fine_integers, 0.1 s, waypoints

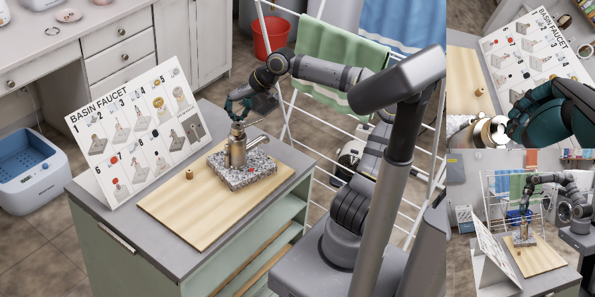R 484 -60 221, 0 0 -100, 85 53 0, 6, tips 13 32 103, 20 50 105, 6 52 104. Base. Camera -319 912 1212, 50 -56 -66, -75 -66 0
48366,-6014,22094,-15274,-27450,-48,628,1330,3193,10287,2021,4971,10476,566,5192,10416,0,0,0

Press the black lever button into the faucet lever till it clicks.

48333,-6006,20582,-15273,-27451,-53,0,1386,3909,10028,1879,4592,10287,543,4754,10251,-13,-10,0
